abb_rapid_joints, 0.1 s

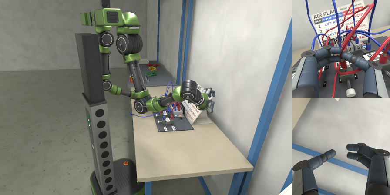R joints 75 13 114 40 -100 -80, 403 -612 417, 97 18 -16, 8 42 91, 24, tips 0 -21 130, 12 20 130, -12 20 131. L joints -5 -12 79 85 -60 -31, 500 27 117, 87 -50 -7, -49 -81 -33, 0, tips 0 9 129, 12 -7 129, -12 -8 130. Torso joints 796. Base. Camera -362 -1148 804, 47 78 -40, 86 -52 0
T_ROB_R: MoveAbsJ [74.6,12.8,114.5,40.2,-100.5,-80.2], vmax, fine, tool0;
T_ROB_R: g_MoveTo 23.9;
T_ROB_R: Set_thumb [0.0,-21.2,129.6];
T_ROB_R: Set_index [11.5,19.8,130.5];
T_ROB_R: Set_middle [-11.5,19.9,130.7];
T_ROB_L: MoveAbsJ [-5.5,-11.6,78.6,85.4,-60.0,-30.7], vmax, fine, tool0;
T_ROB_L: g_MoveTo 0.0;
T_ROB_L: Set_thumb [0.0,9.0,129.3];
T_ROB_L: Set_index [11.5,-7.4,129.3];
T_ROB_L: Set_middle [-11.5,-8.1,129.9];
Set_torso [796.5];
Set_base [0.0,0.0,0.0];

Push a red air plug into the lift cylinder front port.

T_ROB_R: g_MoveTo 24.2;
T_ROB_R: Set_thumb [0.0,-21.5,129.1];
T_ROB_R: Set_index [11.5,19.9,130.4];
T_ROB_R: Set_middle [-11.5,20.3,130.4];
T_ROB_L: MoveAbsJ [-5.5,-11.7,78.3,86.1,-59.6,-31.5], vmax, fine, tool0;
T_ROB_L: Set_thumb [0.0,-2.6,121.6];
T_ROB_L: Set_index [11.5,0.2,125.7];
T_ROB_L: Set_middle [-11.5,0.5,125.2];
Set_base [0.0,-0.2,0.0];
